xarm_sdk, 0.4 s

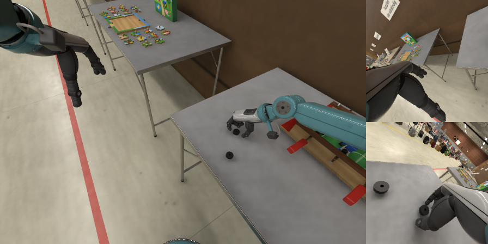R 569 -180 15, 0 0 -100, 53 85 0, 27, tips 15 18 124, 15 76 126, 6 43 74. L 448 244 319, -3 0 -100, -100 0 3, 96, tips 15 12 123, 21 -106 124, 4 -106 125. Base. Camera 161 6 555, 63 5 -77, 8 -100 0
right.set_servo_cartesian([568.6, -180.0, 14.9, 180.0, 0.0, 147.9])
right.set_gripper_position(240)
right.move_thumb(15.1, 17.7, 124.2)
right.move_index(15.2, 76.4, 125.5)
right.move_middle(6.0, 43.2, 74.3)
left.set_servo_cartesian([447.5, 244.4, 318.6, 178.5, 0.0, -90.0])
left.set_gripper_position(850)
left.move_thumb(15.2, 12.0, 123.1)
left.move_index(21.2, -105.7, 124.2)
left.move_middle(4.1, -106.2, 125.3)
base.move(0.0, 0.0, 0.0)

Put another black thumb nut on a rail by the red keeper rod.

right.set_servo_cartesian([565.5, -179.1, 12.8, 180.0, 0.1, 147.8])
right.set_gripper_position(242)
right.move_thumb(15.6, 17.4, 124.1)
right.move_index(15.2, 76.5, 125.5)
right.move_middle(5.7, 43.6, 74.1)
left.set_servo_cartesian([447.6, 244.5, 318.7, 178.5, 0.0, -90.0])
base.move(-0.1, -0.1, 0.0)
